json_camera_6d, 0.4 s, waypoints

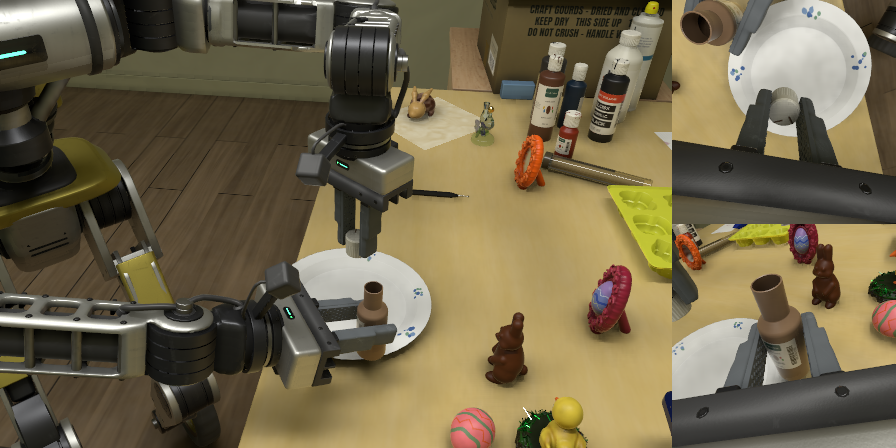R 42 105 635, 88 -2 47, 41 54 -74, 32. L 24 17 670, 0 81 58, -70 -42 59, 24. Camera 541, 0 -81 -59
{"right": {"position": [0.042, 0.105, 0.635], "rotation": [0.236, -0.844, -0.481, 0.406, 0.535, -0.740], "gripper": 0.032}, "left": {"position": [0.024, 0.017, 0.670], "rotation": [-0.718, 0.404, -0.566, -0.696, -0.416, 0.585], "gripper": 0.024}}

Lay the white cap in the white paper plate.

{"right": {"position": [0.042, 0.106, 0.635], "rotation": [0.235, -0.845, -0.481, 0.405, 0.535, -0.742], "gripper": 0.022}, "left": {"position": [0.020, 0.053, 0.729], "rotation": [-0.891, 0.263, -0.371, -0.455, -0.523, 0.721], "gripper": 0.014}}
